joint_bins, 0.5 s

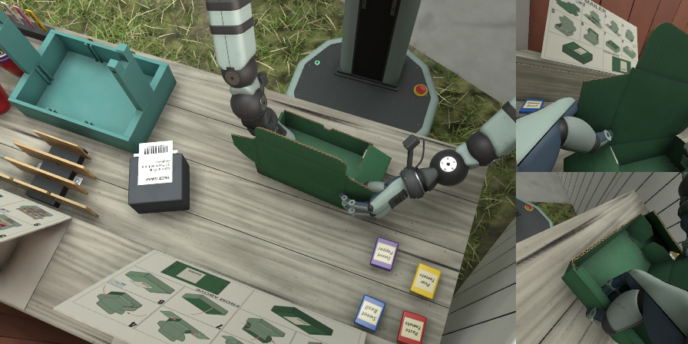R joints 118 1 15 92 -3 -25 -79, 487 -99 23, -3 -34 -94, 6 94 -34, 5, tips 14 27 103, 18 45 103, 2 46 102, -9 36 47. L joints 88 46 50 90 -24 -7 -21, 571 95 96, -2 -91 -41, -100 4 -4, 0, tips 12 -38 103, 19 -48 104, 5 -48 104, -8 -37 47. Torso joints 675. Base. Camera 920 149 1111, -30 -22 -93, -36 93 -10

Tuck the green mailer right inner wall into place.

136 149 121 172 105 205 96 0 126 123 131 128 130 129 128 130 130 128 128 128 128 128 128 128 128 128 128 0 128 128 128 128 129 128 128 128 128 128 128 128 128 128 128 128
